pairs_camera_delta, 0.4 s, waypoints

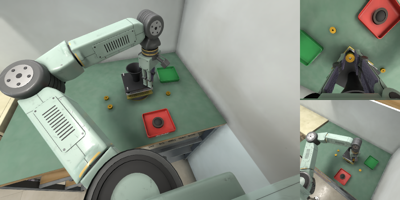R -1 -91 582, 0 62 79, -57 65 -51, 24. Base. Head -15 52. Camera 520, 0 -62 -79

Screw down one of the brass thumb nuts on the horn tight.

position x=+1 y=+0 z=+0 rotation rx=+0.0 ry=+32.2 rz=+41.0 grip=-8 | base forward=+0 left=+0 turn_left=+0.0
